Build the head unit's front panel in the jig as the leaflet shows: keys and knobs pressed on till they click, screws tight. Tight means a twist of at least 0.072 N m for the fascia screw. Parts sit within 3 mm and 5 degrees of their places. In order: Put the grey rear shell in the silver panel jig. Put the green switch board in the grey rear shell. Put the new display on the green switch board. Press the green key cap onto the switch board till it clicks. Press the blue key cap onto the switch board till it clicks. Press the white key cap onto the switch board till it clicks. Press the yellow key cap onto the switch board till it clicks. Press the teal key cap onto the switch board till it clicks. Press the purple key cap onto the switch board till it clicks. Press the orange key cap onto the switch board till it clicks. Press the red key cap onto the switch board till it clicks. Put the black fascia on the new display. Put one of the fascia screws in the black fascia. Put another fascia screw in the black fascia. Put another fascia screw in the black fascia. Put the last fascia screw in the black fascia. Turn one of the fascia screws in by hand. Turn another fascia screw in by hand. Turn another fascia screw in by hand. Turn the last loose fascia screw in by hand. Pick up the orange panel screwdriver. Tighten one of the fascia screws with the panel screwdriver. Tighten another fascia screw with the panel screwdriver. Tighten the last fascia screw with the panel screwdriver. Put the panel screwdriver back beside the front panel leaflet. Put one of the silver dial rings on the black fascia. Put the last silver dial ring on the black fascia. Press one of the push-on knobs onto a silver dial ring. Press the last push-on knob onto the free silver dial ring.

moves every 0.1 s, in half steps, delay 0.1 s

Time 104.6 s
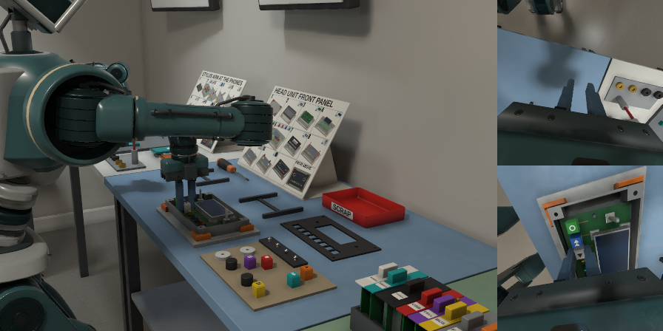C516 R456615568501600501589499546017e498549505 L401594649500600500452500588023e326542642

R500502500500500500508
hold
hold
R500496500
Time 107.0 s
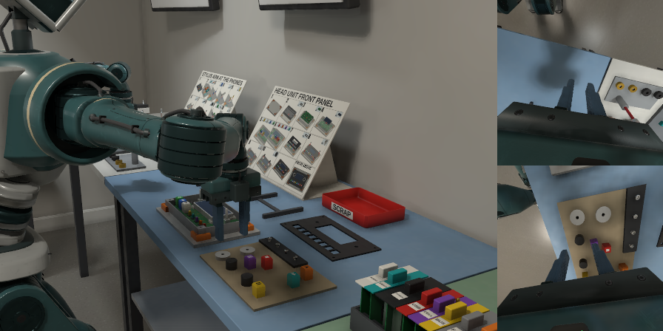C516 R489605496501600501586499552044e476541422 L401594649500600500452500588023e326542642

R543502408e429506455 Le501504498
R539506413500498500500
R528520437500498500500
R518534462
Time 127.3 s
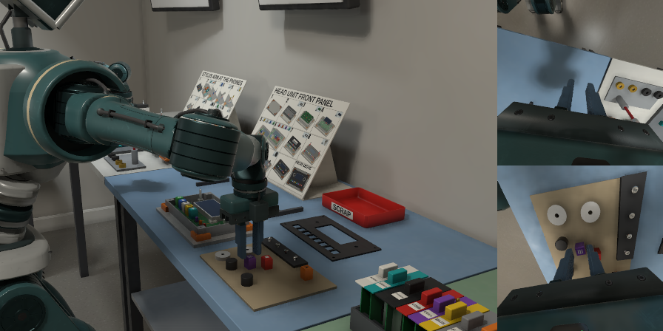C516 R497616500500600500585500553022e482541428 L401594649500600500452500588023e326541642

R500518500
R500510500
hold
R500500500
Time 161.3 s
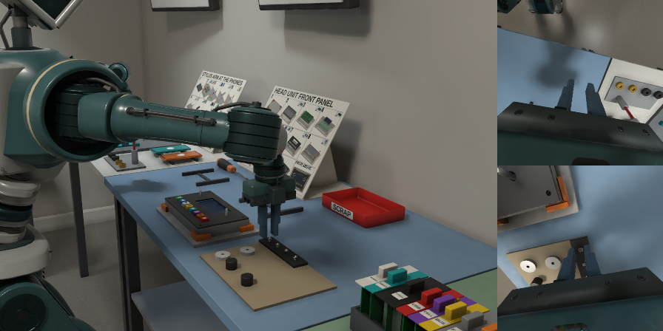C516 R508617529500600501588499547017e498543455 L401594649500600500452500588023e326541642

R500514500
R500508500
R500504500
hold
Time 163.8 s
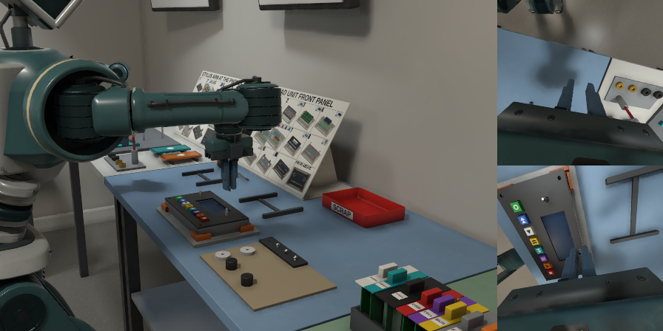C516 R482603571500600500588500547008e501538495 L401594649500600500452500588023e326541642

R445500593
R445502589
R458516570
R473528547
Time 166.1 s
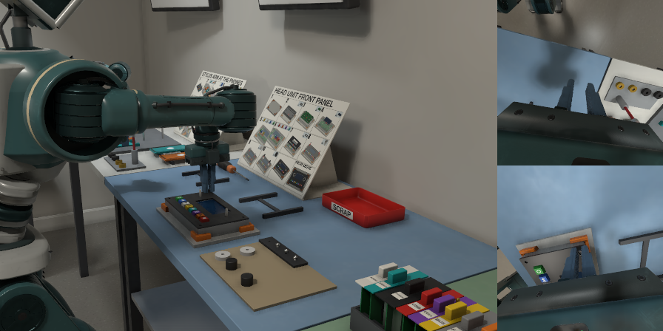C516 R468613594500600501588500547008e490546522 L401594649500600500452500588023e326541642

R500500500500500500500
hold
R500494500
R499488502
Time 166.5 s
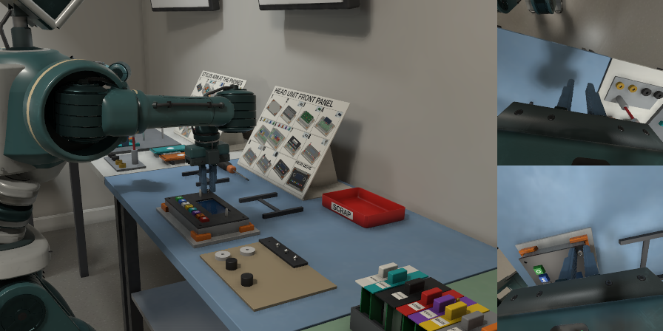C516 R468613594500600500588500547014e490546522 L401594649500600500452500588023e326541642

R502474497500500500512
R508460488
R520460470
R532476445
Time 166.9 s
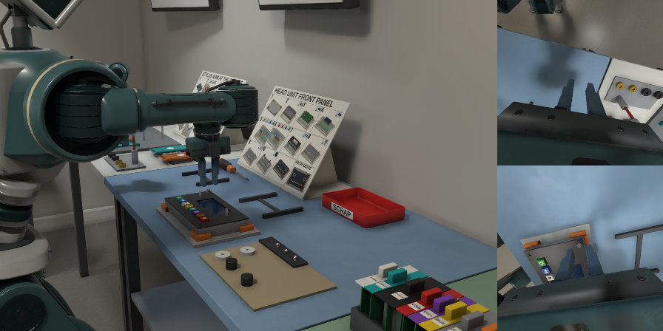C516 R469607592500600501588499547026e491543521 L401594649500600500452500588023e326541642

R543490425
R551498414
R552500412
R552500412
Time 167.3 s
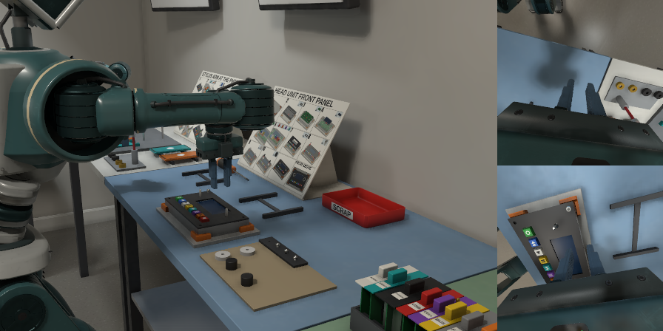C516 R479604576501600501588499547026e498540505 L401594649500600500452500588023e326541642

R552500412e518490409
R553500410
R552500412
R552502412
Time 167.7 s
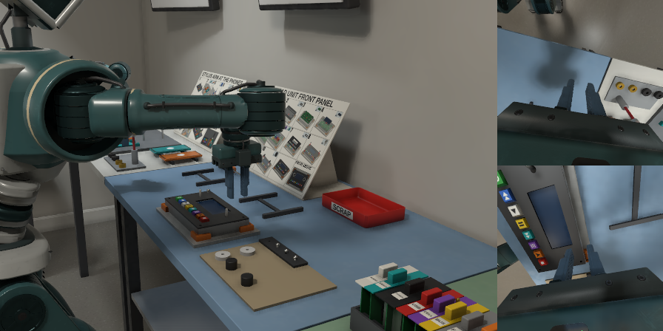C516 R491604557501600501588499547026e502539485 L401594649500600500452500588023e326541642

R553502410
R552500412
R552500412500500500500
R554500413
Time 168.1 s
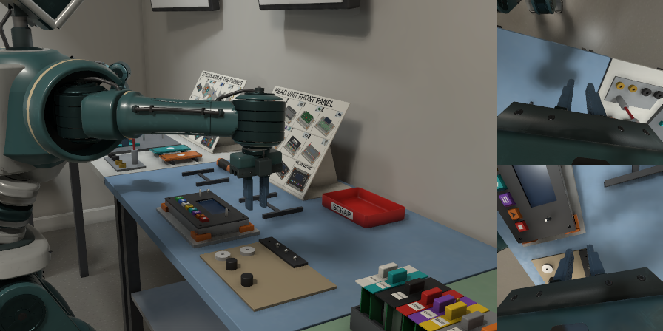C516 R502604538501600501588499547026e501539464 L401594649500600500452500588023e326541642

R548506421
R538516436
R525532459
R512546482e497506493
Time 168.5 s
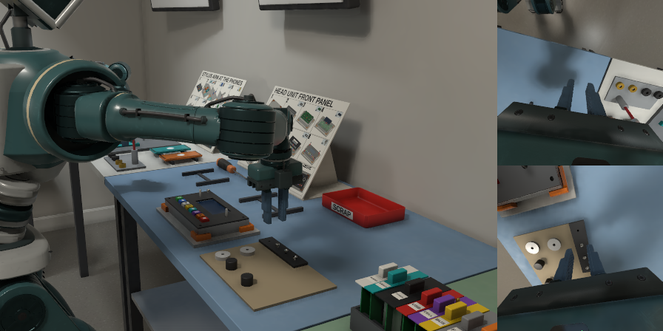C516 R511607522501600501588499547026e496540449 L401594649500600500452500588023e326541642

R503548495e503504507
R500534500e503506507
R499520502
R500508500
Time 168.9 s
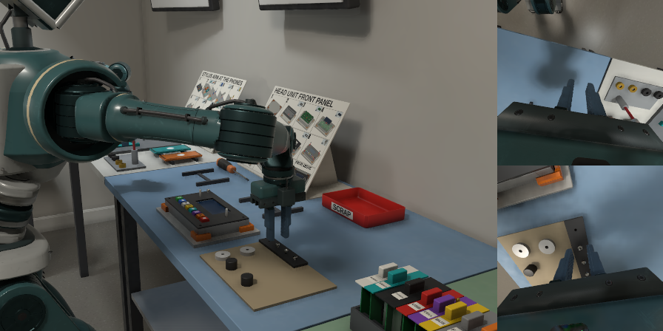C516 R512616521501600501588499547026e496541449 L401594649500600500452500588023e326541642

R500502500
hold
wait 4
R500504500500500500491
R500508500
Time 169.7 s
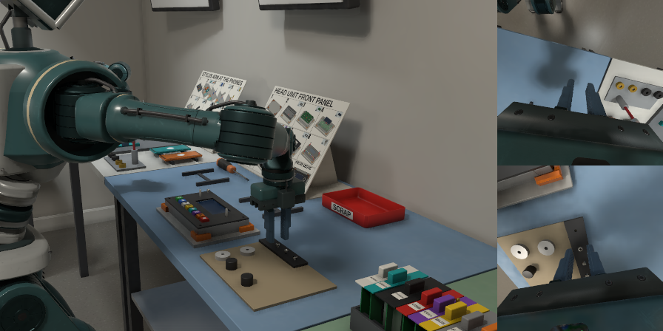C516 R512616521501600501588499547026e496542449 L401594649500600500452500588023e326541642

R500514500
R500516500
R500514500
R500510500
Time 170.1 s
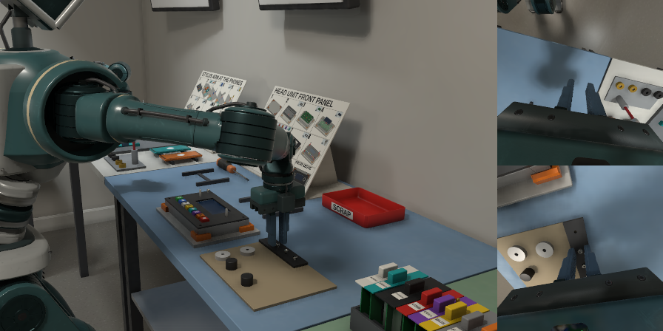C516 R512619521501600501588499547017e496543449 L401594649500600500452500588023e326541642

hold
hold
R500500500500500500483
hold
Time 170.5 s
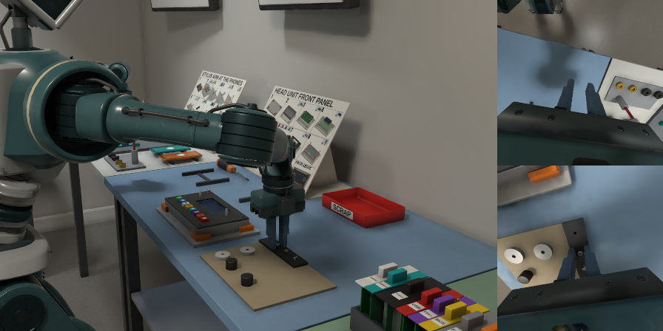C516 R512620521501600501588499547017e496543450 L401594649500600500452500588023e326541642

hold
hold
R500498500
R500494500
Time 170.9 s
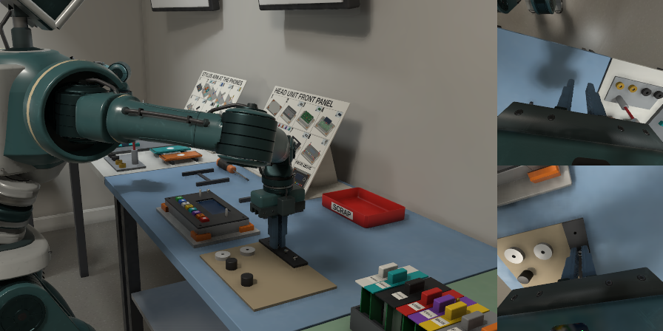C516 R512620521501600501588499547008e496543450 L401594649500600500452500588023e326541642

R500484500
R500462500
R499442502
R493434507
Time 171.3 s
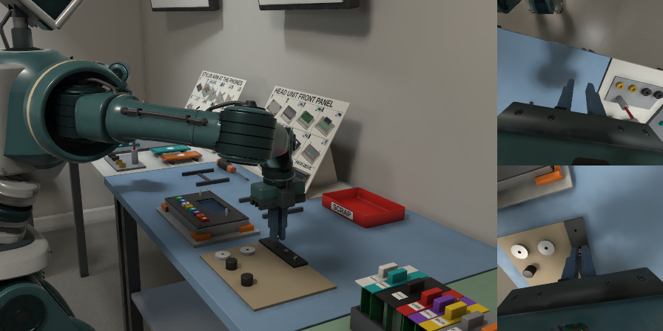C516 R512614521501600501588499547008e496542449 L401594649500600500452500588023e326541642

R482436517
R458458537
R435480557
R424494570e524494562
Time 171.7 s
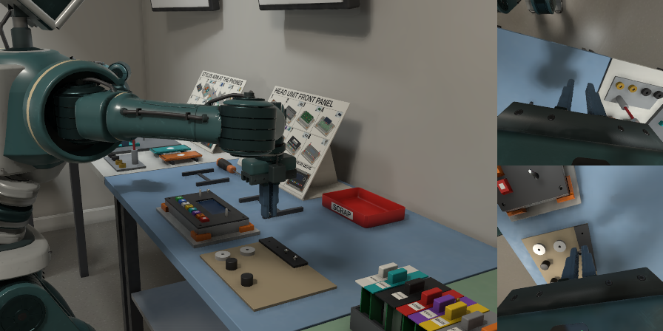C516 R506603527501600501588499547008e496539450 L401594649500600500452500588023e326541642

R419498573e520492574
R416500574e520498581
R416502574e516504588
R416500574e511502594
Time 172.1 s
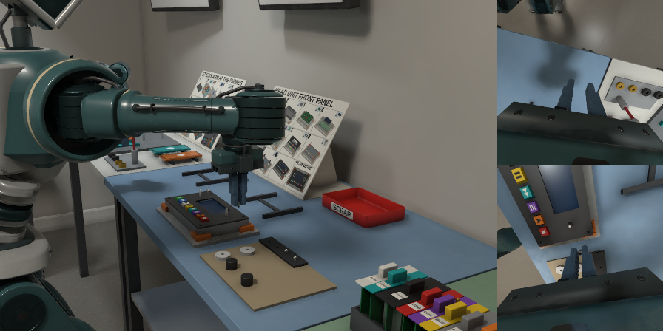C516 R488603542501600500588499547008e501538466 L401594649500600500452500588023e326541642

R416500574e505502597
R416500574e497502601
R415500576e489502606
R416500574e480502605
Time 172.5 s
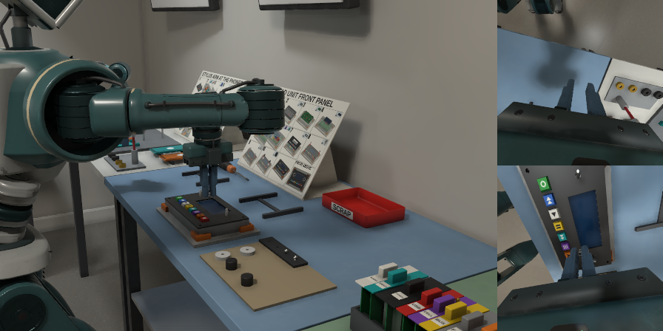C516 R470603558501600500588499547008e502539487 L401594649500600500452500588023e326541642

R418500572
R419500573
R420504572
R436516556
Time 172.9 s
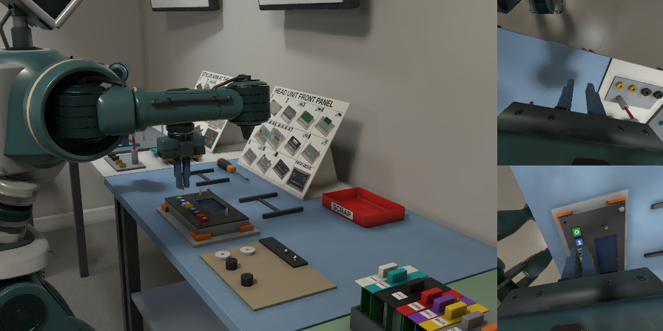C516 R452603574500600500588499547008e497539510 L401594649500600500452500588023e326541642

R457526539
R479530520
R494526506
R501514498
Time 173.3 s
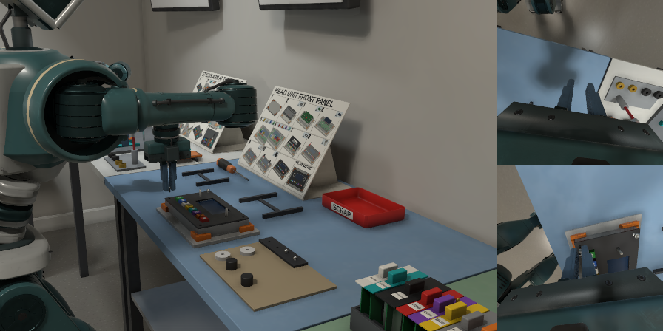C516 R444608581500600500588500547008e490543522 L401594649500600500453500588023e326541642

R503506499
hold
hold
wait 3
R498504499
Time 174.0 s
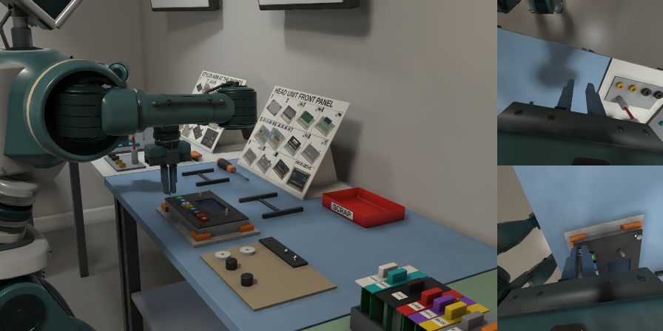C516 R444609581500600501588499547008e490544522 L401594649500600500452500588023e326541642

R498508499
R498512499
R498516499
R501514498
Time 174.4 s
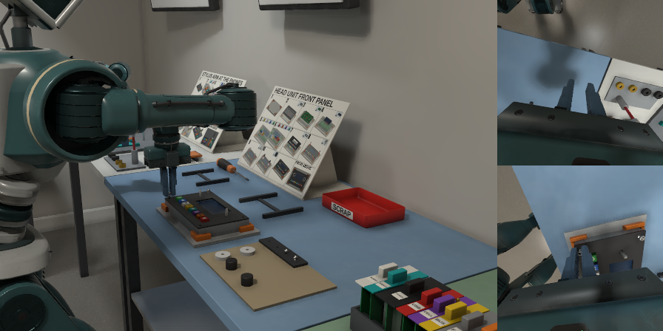C516 R444611581500600501588500547008e490545522 L401594649500600500452500588023e326541642

R501510498
hold
hold
R500502500500500500515
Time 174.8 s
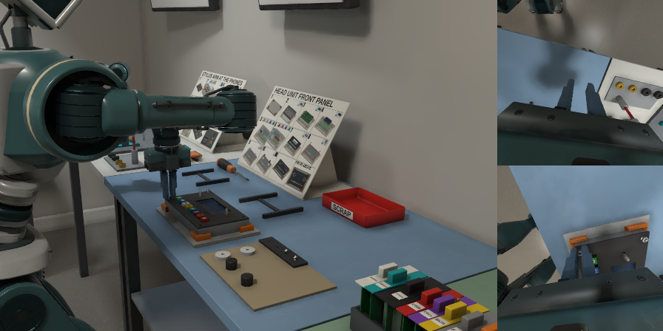C516 R444613581500600501588499547008e490546522 L401594649500600500452500588023e326541642

R500502500500500500506
R500500500
R500492500
R501482498500500500512
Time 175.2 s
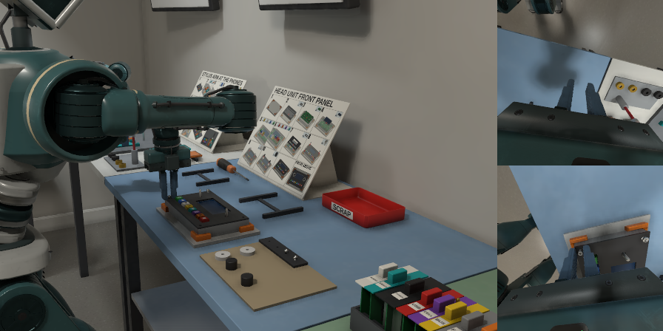C516 R444613581500600501588499547014e490546522 L401594649500600500452500588023e326541642

R507466493
R517458485
R538466465
R560482444
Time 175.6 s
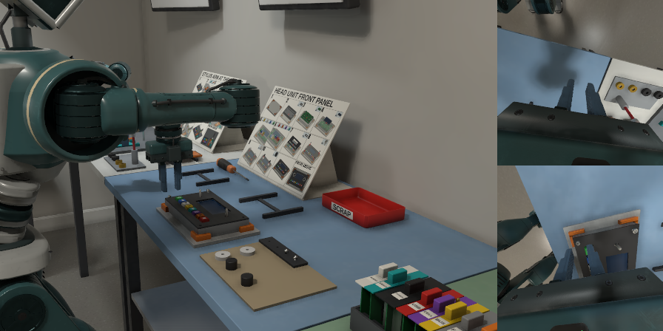C516 R446606578500600501588499547026e492542519 L401594649500600500452500588023e326541642

R572494433
R575500428
R575500428e528490401
R577500429e520488402
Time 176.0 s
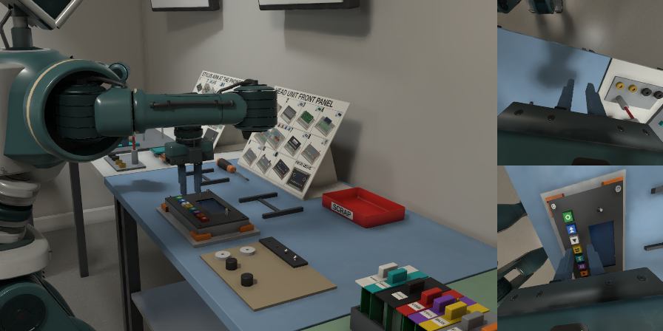C516 R462605564500600501588499547026e500541501 L401594649500600500452500588023e326541642

R577500429
R578500427
R576500426
R575500428
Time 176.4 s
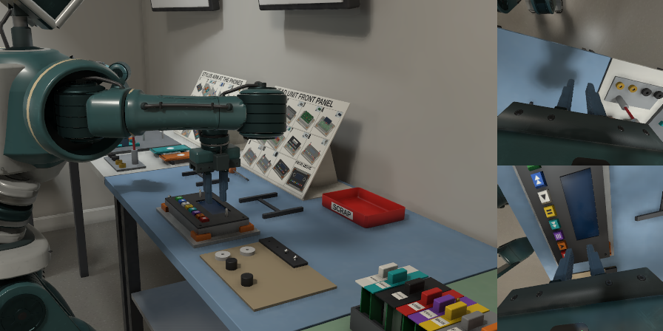C516 R479604548500600501588499547026e502539479 L401594649500600500452500588023e326541642

R577500429
R577500429
R574502429
R575502428
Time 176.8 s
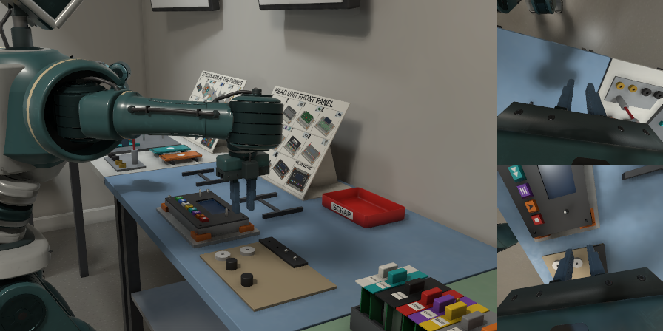C516 R495604533500600501588499547026e500539459 L401594649500600500452500588023e326541642

R578500427e478494437
R576500430
R565510440
R548522453
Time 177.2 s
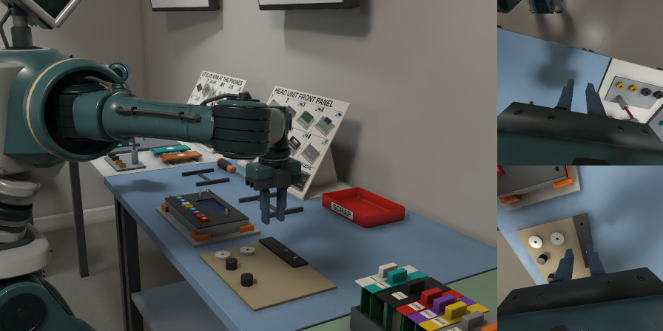C516 R511605518500600501588499547026e494538445 L401594649500600500452500588023e326541642

R527538475
R510550492
R503544499
R500528500
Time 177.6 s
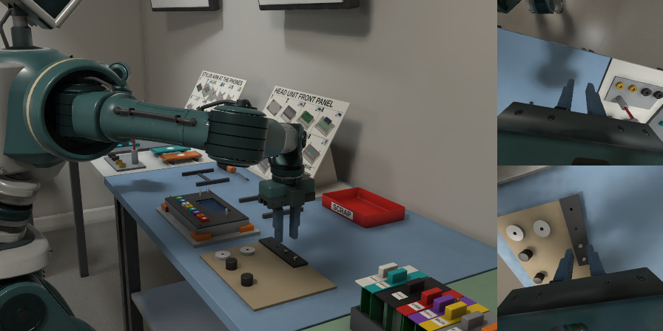C516 R516614513500600501588499547026e492541442 L401594649500600500452500588023e326541642

R499514502
hold
hold
R500500500
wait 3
R500504500500500500491
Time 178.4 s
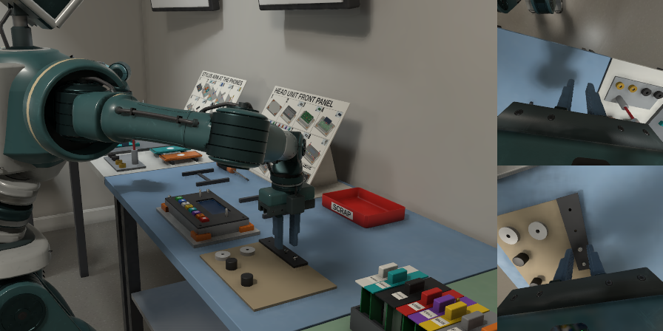C516 R516616513501600501588499547026e493542443 L401594649500600500452500588023e326541642

R501508498
R501512498
R500516500
R498514499
